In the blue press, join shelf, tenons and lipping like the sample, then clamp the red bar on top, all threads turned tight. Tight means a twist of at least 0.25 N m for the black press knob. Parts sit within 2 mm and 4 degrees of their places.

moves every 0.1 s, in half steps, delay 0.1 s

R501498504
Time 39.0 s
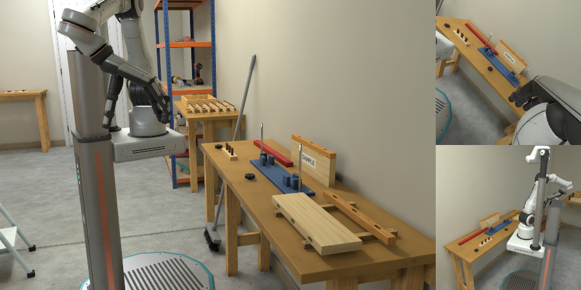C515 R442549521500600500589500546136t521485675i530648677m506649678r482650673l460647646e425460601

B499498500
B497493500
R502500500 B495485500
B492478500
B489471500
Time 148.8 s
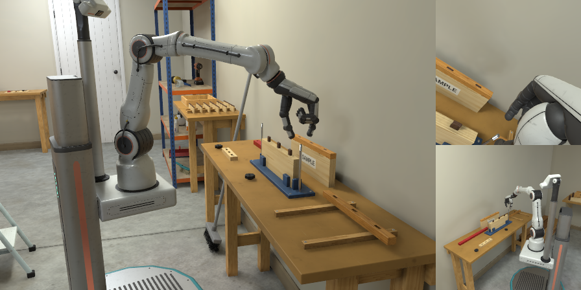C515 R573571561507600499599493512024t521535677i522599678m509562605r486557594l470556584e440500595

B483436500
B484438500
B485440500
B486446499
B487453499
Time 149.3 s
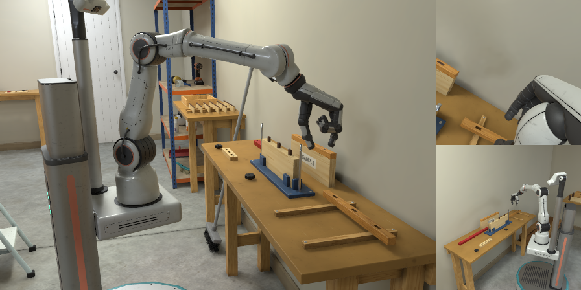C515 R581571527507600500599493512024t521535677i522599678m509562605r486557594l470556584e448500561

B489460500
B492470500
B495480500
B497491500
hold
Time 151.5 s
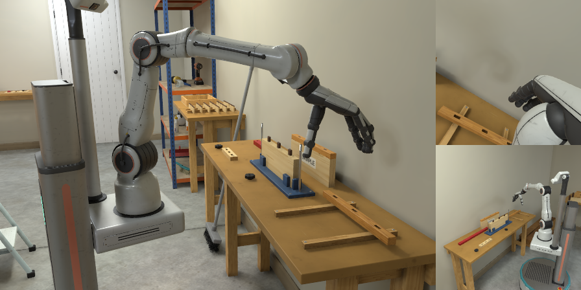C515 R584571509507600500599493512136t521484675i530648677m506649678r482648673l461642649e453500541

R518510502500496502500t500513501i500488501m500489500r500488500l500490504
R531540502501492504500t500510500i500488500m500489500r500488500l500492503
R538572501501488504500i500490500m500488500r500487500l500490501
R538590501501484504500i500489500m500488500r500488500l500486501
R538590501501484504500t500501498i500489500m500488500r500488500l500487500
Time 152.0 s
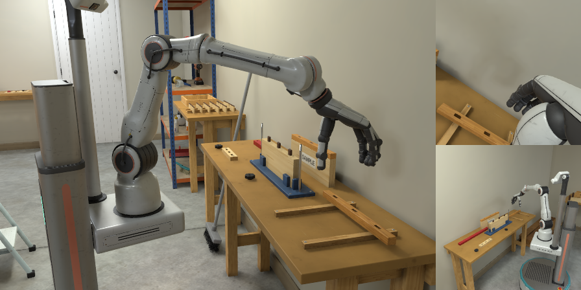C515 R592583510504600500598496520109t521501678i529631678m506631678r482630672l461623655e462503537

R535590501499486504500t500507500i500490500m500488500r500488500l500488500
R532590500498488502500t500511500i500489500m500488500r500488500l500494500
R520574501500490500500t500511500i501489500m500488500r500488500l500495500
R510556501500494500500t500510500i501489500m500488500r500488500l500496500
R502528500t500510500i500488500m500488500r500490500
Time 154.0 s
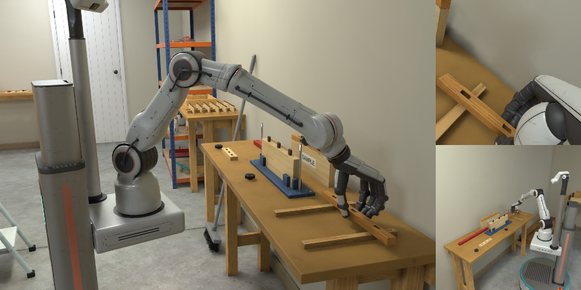C515 R601618509501600500595499532025t522542677i530588678m506588678r483589673l461592655e482515529

Rt499502500i500499500m500495500r500495500l500495500
Rt500501499m500495500r500495500l500495500
Rt500504499i500497499m500499500r500495500l501494500
Rt501517495i499490497m500497498r500495500
Rt502529491i499484495m500495497
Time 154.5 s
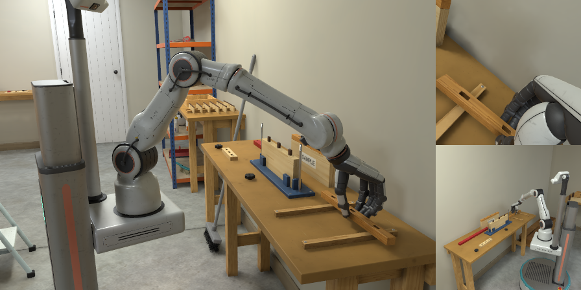C515 R601618509501600500595499532021t522542677i530585678m506584678r483581673l461583655e482515529

Rt503537487i499481493m500492496r500496498l500499500
Rt503535487r500494498
Rt503534488i499480493
Rr501495498
Rr501494498
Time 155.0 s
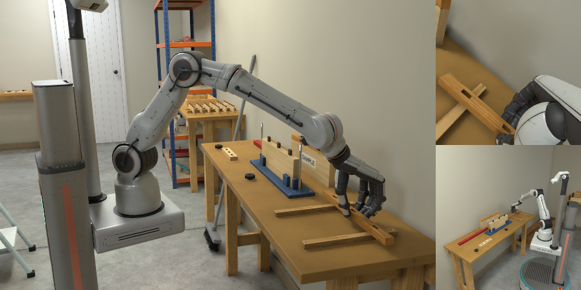C515 R601618509501600500595499532018t522545677i530585678m506583678r482580673l461582655e482515529

R498496500
R498484500
R498466500
R498444502
R496426503
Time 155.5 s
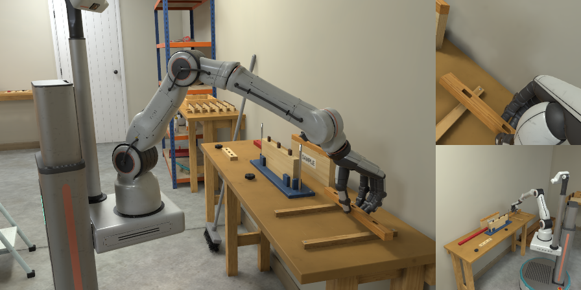C515 R601614509501600500595499532018t523545677i530586679m506583678r482580673l461581655e481514529

R497410506t501533487
R495400511
R489400524
R483408539
R478420558
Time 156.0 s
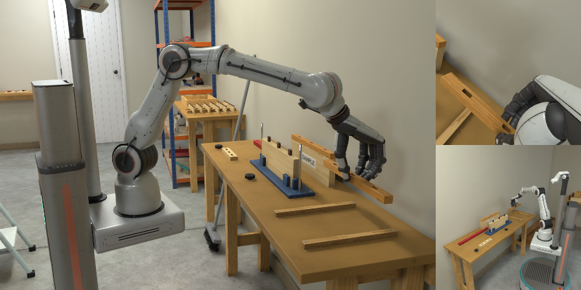C515 R599589513501600500595499531018t523546676i530586679m506583678r482580673l461581655e474509533

R472432573
R467448581
R464458590t500532488i499479492
R464466592
R464472594
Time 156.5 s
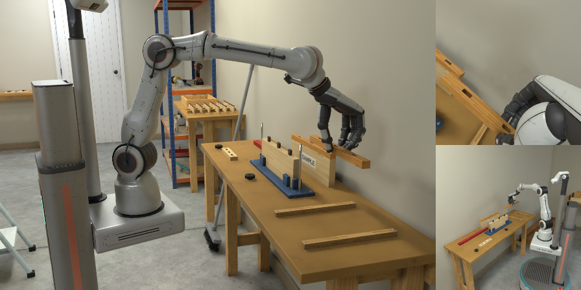C515 R591574534501600500595499531018t523546676i530586679m506583678r482580673l461581655e462502542

R463478594
R463480594
R463482594
R464486594
R463488596
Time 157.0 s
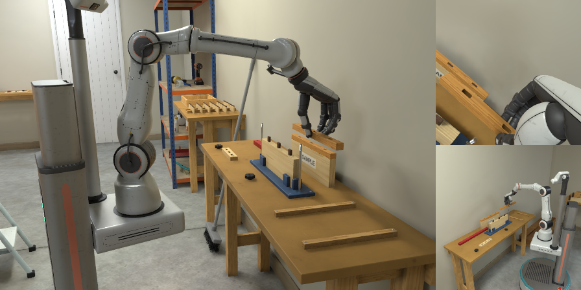C515 R581569560501600499595499531018t523546676i530586678m506583678r482580673l461581655e449499548

R463490594t499532488r501494497
R463492594
R463494596
R463498596
R463502594
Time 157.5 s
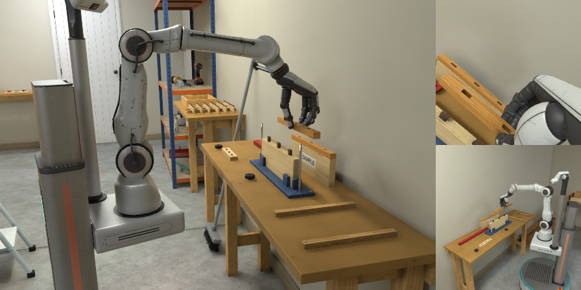C515 R571567586501600499595499531018t522545676i530586678m506583678r482580673l461581655e440498550

R464506594
R464516592
R468538577
R474556562
R487562534
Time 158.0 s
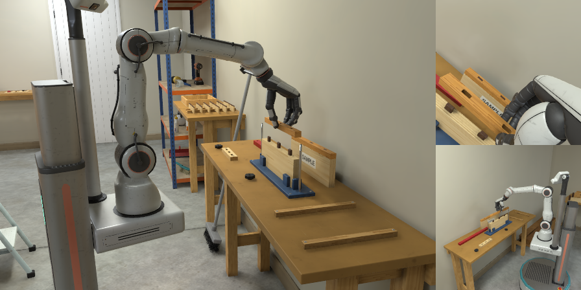C515 R562573610501600499595500531018t522545676i530585678m506583678r482580673l461581655e439497552

R493552511
R498528498
R500506498
R500498498502500500500
hold
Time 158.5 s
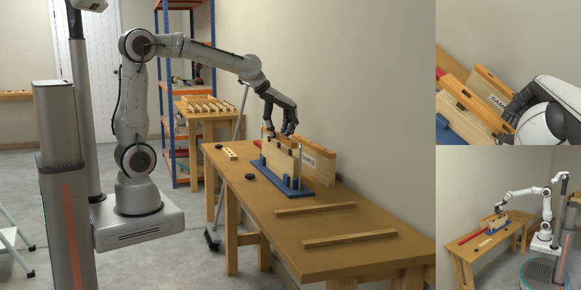C515 R561583614501600500595500532018t522545676i530585678m506583678r482580673l461581655e440498553

hold
hold
hold
R499498496t498532488
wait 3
R503508495502496502500
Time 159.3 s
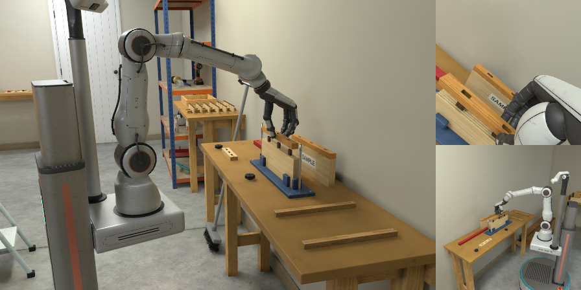C515 R561583613501600500595499532018t522545676i530585678m506583678r482580673l461581655e440498553

R505516493502492502500
R503512494
hold
R500496498
hold
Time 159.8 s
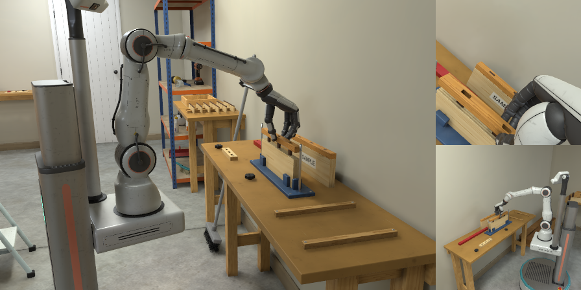C515 R562585613500600501594500535018t522545676i530585678m506583678r482580673l461581655e441498553

hold
R498500498
R498500500500502500500
R498502500
R498506498
R498510498
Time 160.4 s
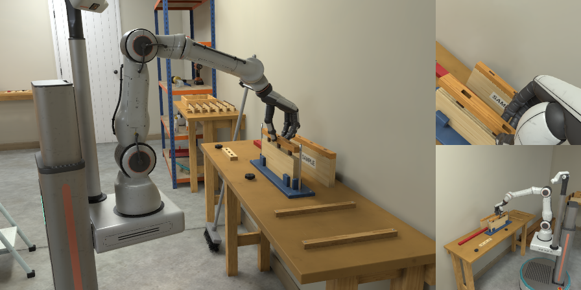C515 R562586613500600501594500534018t522545676i530585678m506583678r482580673l461581655e442498553

R500508498
R500504498
Rt497531489
hold
hold
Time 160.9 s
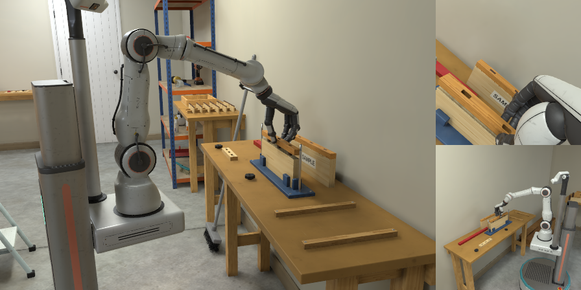C515 R562588613500600501594500534018t522545677i530585678m506583678r482580673l461581655e442498553

hold
R498510500
R498520500500500502500
R498522498
R500516498
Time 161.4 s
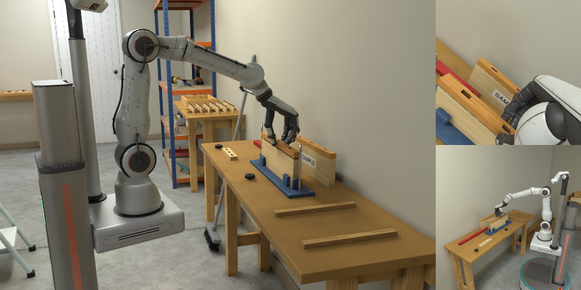C515 R562591613499600501594501534018t522545677i530585678m506583678r482580673l461581655e443498554

hold
R498506498
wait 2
R498504498t498517496i499489497m500497499r501497499
Rt500499500i500499500m500499500r500499500
R500502498i500501500m500501500r500501500l500501500
R500498498t500499500i500502500m500502500r500502500l500502500
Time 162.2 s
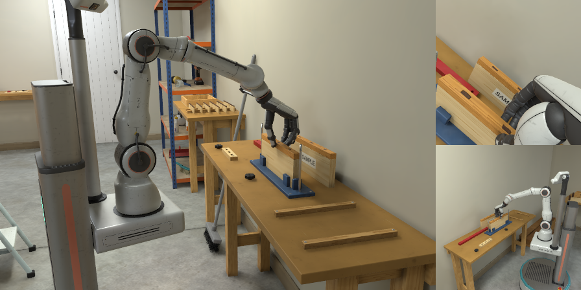C515 R562591613499600501594500534019t522544677i530585678m506583678r483580673l461581655e443498554

R498482498t500499500i500502500m500503500r500503500l500503500
R498464502t500498500i500503500m500503500r500503500l500504500
R500448518t500494499i500508499m500509500r500511500l500510500
R502444540t500490499i500513499m500514500r500515500l498518500
R503450568t500486500i500516500m500516500r500520500l501517501
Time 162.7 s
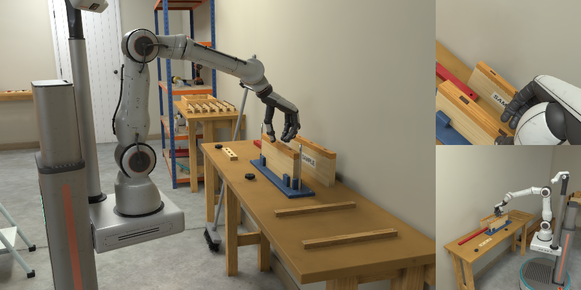C515 R562585614499600501594501534028t522540677i530590678m506588678r482585673l461587655e442498554

R503458593t500490500m500513500r500513500l501515500
R504466602r500509500l501509500
R504470602r500504500
R504472602
R505474606
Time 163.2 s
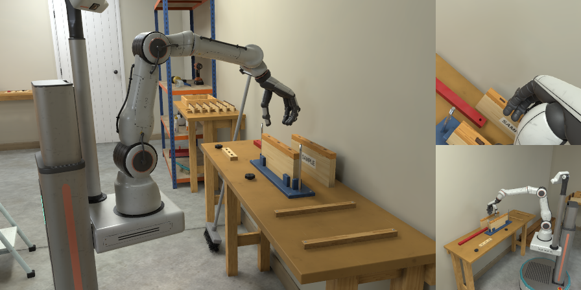C515 R563574639498600500594501534058t522527676i530606678m506606678r482606673l461609655e451500562

R504480604502500498500
R504482604
R504486604
R504494604
R504510604
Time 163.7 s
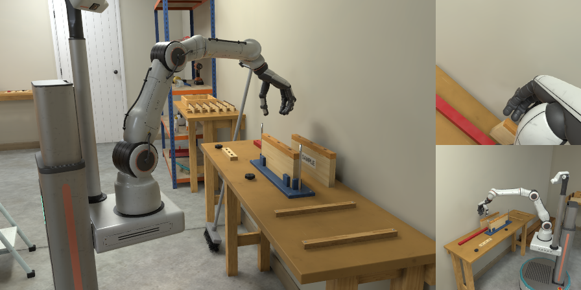C515 R564569669499600500594501534058t522527676i530606678m506606678r482607673l461609655e463508579

R504526600502500498500
R504554584
R503576564
R502594540
R501600522
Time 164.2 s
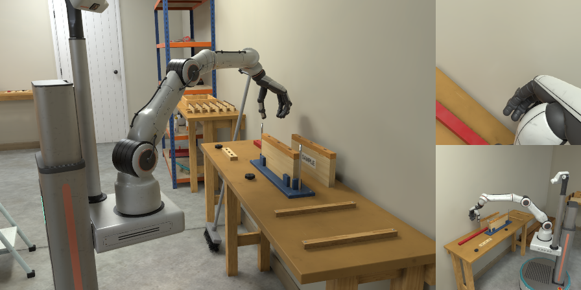C515 R565580694499600500594501533058t522527676i530606678m506606678r482607673l461609655e472522597

R501606508
R500602500
R499586496
R499562494
R499532494
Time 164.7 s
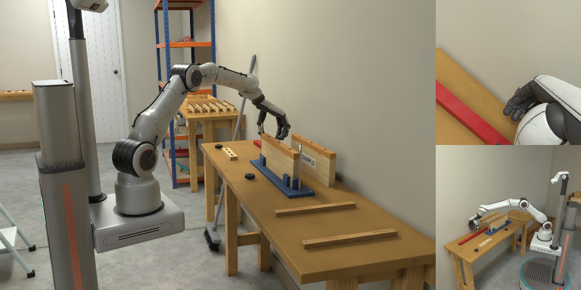C515 R565607698499600500594501534059t522527676i530606678m506606678r482607673l461609655e474526601

hold
hold
R499496496500502500500
hold
R500498498
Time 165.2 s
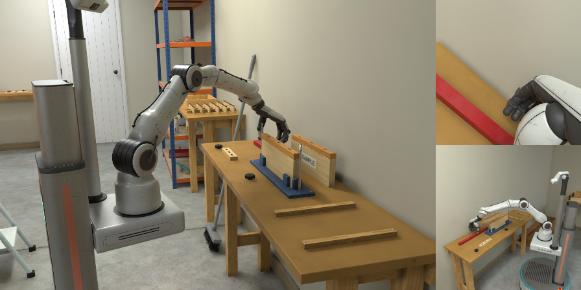C515 R566612697500600501594500533059t522527676i530606678m506606678r482607673l461609655e474527601

R500500498t500504500i500497500m500498500r500497500l500499500
R500514498t500506500i500494500m500496500r500495500l500497500
R500528498m500496500r500495500
R499538496t500504500i500494500m500496500r500495500l500497500
R499536496500500498500t500503500i500494500m500496500r500495500l500496500
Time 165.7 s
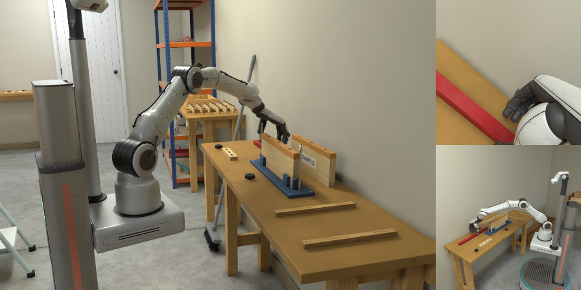C515 R566616698500600500595500533048t522532676i530600678m506603678r482602673l461607655e474528602

R498524498t499503500i500494500m500496500r500495500
R498512498t499503500i500494500m500496500r500495500l500496500
R500504498t500504500i500494500m500496500r500495500l500496500
Rt500504500i500499499m500496500r500495500l500496500
Rt500504500m500496500r500495500l500495500
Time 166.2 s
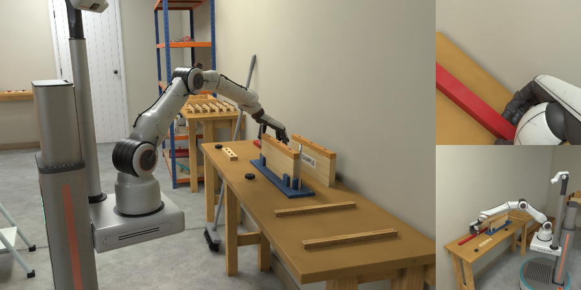C515 R566622697500600500594500533036t521537677i530592678m506596678r482594673l461601655e475529603

Rt500504500i500502500m500496500r500495500l500495500
Rt500504500m500496500r500495500l500494500
Rt500499500i500502500m500496500r500495500l500494500
Rt500499500i500501500m500496500r500495500l500494500
Rm500495500r500501500l500494500
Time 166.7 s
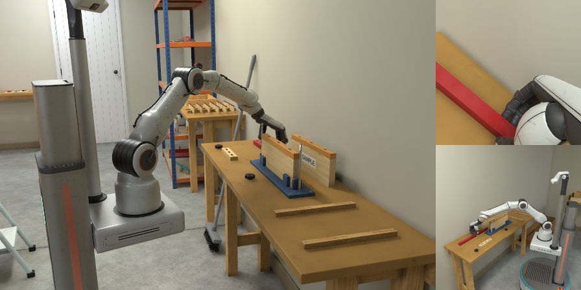C515 R566622697500600500594500533032t521539677i530594678m506590678r482587673l461592656e475529603

Rm500495500r500502500l500494500
Rt500503500m500501500r500501500l500500499
Rt501515497i500494499m500498499r500498499
Rt502527492i499487496m500495497r500496499
Rt503534488i499484495m501490496r500496498
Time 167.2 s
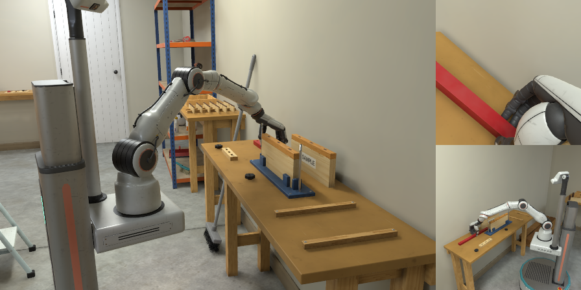C515 R566622697500600500594500533028t522541677i530592678m506589678r482587673l461589655e475529603

Rt503531489r501495498
Rt502531489i499484495m501488495l500499500
hold
Rr500496499
Rm500488496
hold
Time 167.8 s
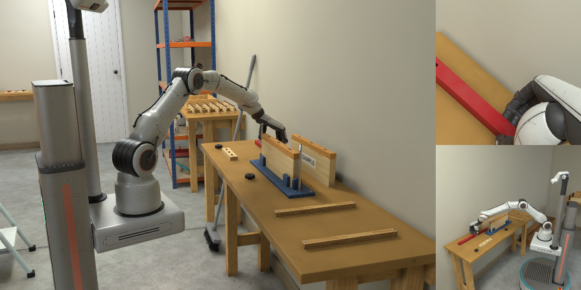C515 R566622697500600500594500533026t522543676i529592677m506589678r482586672l460588655e475529603

hold
R499494496
hold
hold
hold
R500482498
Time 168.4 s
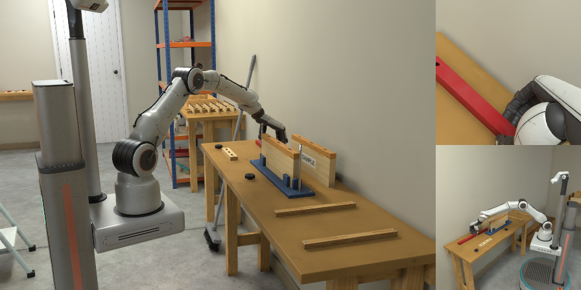C515 R566622697500600500594500533026t522543676i529592677m505588678r482586672l460588655e475529603

R500466498
R500456498
R499454496t500531489m501488495
R498444484
R498430470
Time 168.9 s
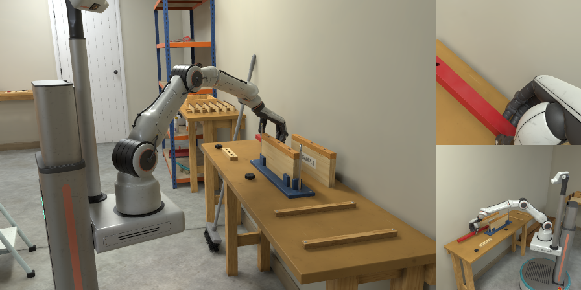C515 R566613697500600500594499533026t522543676i529592677m505588678r482586672l460588655e474527601

R497416452
R495412438
R495412432
R496410430
R496412430498502502500
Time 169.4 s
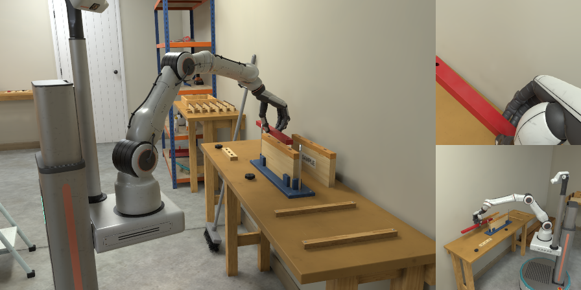C515 R565590682501600501594499533026t522543676i529592677m505588678r482586672l460588655e468515590

R496414428
R494416428t499530490i500484496
R494414428
R496416426
R496418426
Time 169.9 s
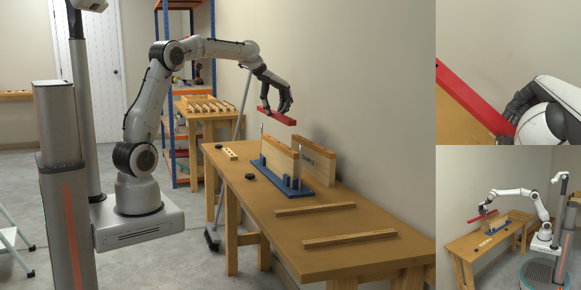C515 R564567663501600501595499532026t522543676i529592678m505588678r482586672l460588655e460506576

R496416424
R496418424
R496420424
R497422420
R497426418
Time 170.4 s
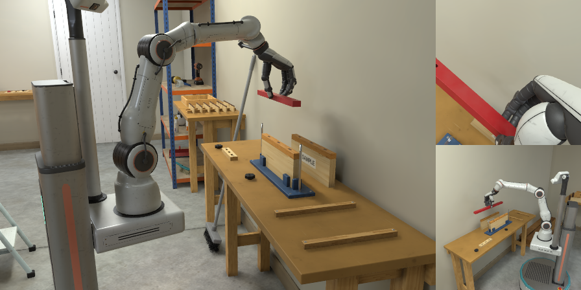C515 R563546643500600501595499532026t522543676i529591678m505588678r482586672l460588655e453501565

R496430412
R493446406
R493470404500502500500
R495520420t498531489i500485495
R496568442
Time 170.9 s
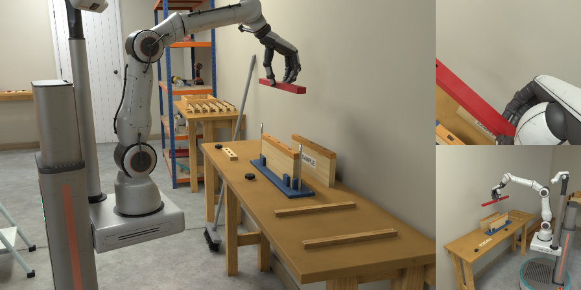C515 R562533618501600501595499531026t522543676i529591678m505588678r482586672l460588655e445498556

R498598470
R498604484
R497606492
R497598496
R500582498
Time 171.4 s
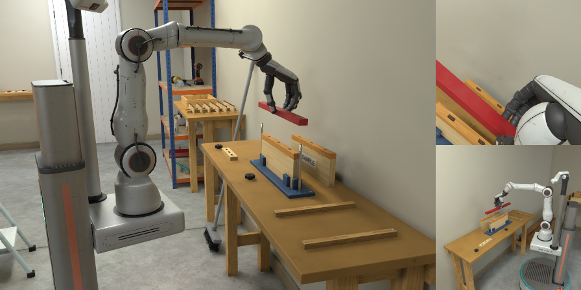C515 R561561612500600501595500531026t521543676i530591678m506588678r482586672l460588655e438497552

R500562500
R498530500
R498506498
R498496498500500500500
R498496498
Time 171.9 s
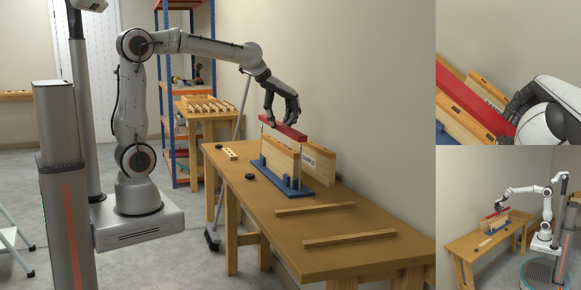C515 R561572612500600501595500531026t521543676i530591678m506589678r482586672l460588655e439498552

hold
R500498498
R498506500500498500500
R498514502
R498510502500498500500m501487494
hold
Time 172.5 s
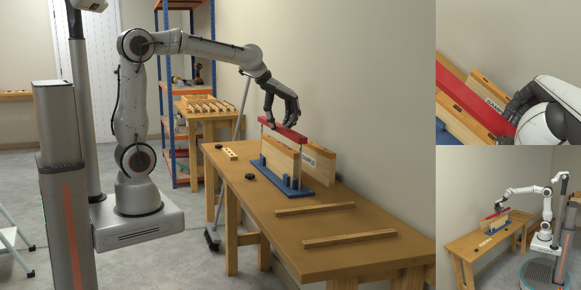C515 R561574613500600500595500532026t521543676i530591678m506588678r482586672l460588655e439498552

hold
hold
R500500500498498500500
R500504500
R498508498
R498510498
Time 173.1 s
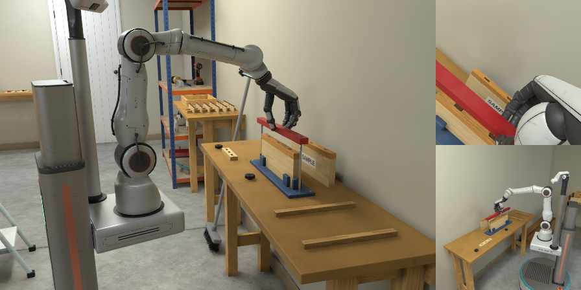C515 R561575613500600499594501534026t521543676i530591677m506588678r482586672l460588655e440498552

R498510498
hold
hold
R500496498
hold
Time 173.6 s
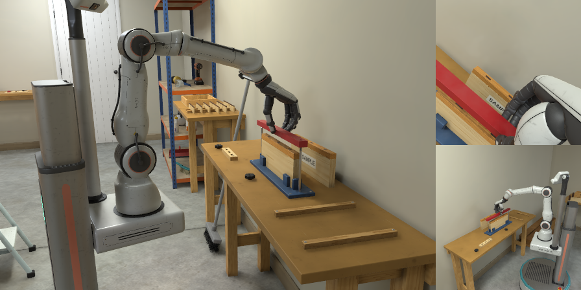C515 R561577613500600499594501533026t521543676i530591678m506588678r482586672l460588655e440498552

hold
hold
R498498500
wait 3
R500510498
R500524498502500500500
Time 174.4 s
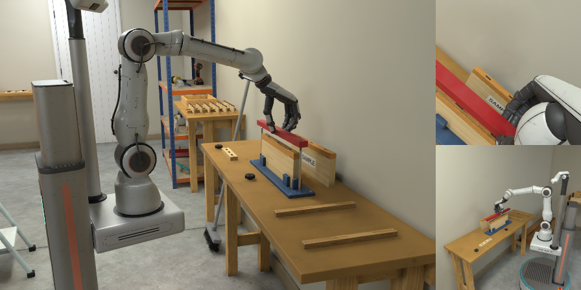C515 R561578613500600499594500533026t521543676i530591677m506588678r482586672l460588655e440498552

R498530498
R498530498
R498524498
R498516498500500502500
R500504498
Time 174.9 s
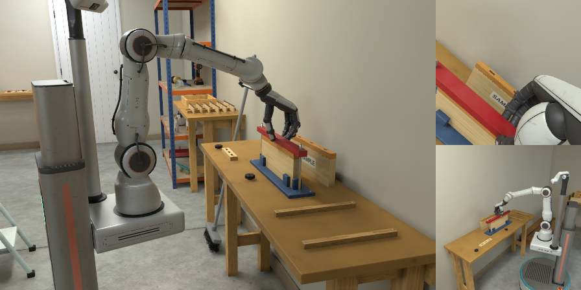C515 R561585613500600500594500533026t521543676i530591677m506588678r482586672l460588655e441498553

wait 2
Rt499523493i500489497m500490496r500497499
R498502498t499508498i500496499m500497499r500499500
R498500498t500499500i500501500m500501500r500501500
R498498498t500499500i500502500r500502500l500502500
R498490500t500499500i500502500m500502500r500502500l500503500
